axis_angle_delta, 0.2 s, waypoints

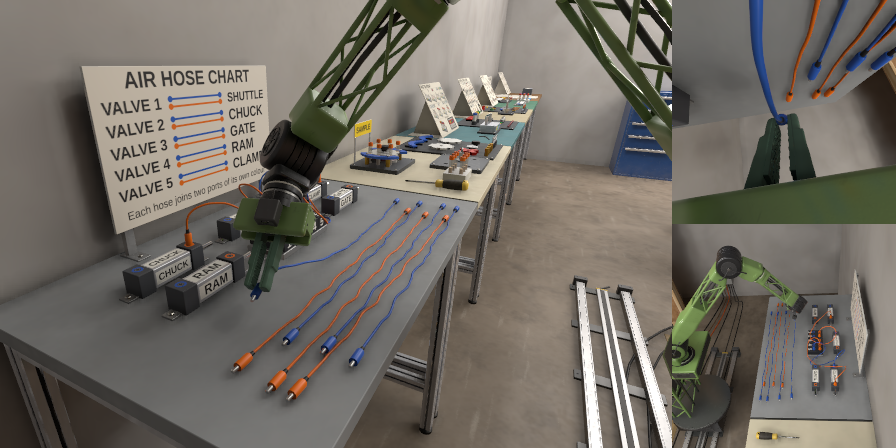R 789 310 67, -17 73 -66, -97 -22 0, 11. Base. Camera 472 704 371, 41 -83 -37, -90 -44 1

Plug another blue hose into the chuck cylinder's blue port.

position: 0.7 0.3 2.6; rotation: -0.65 -0.21 0.73 9.6; gripper: 0.1
base: 0.0 0.0 0.0
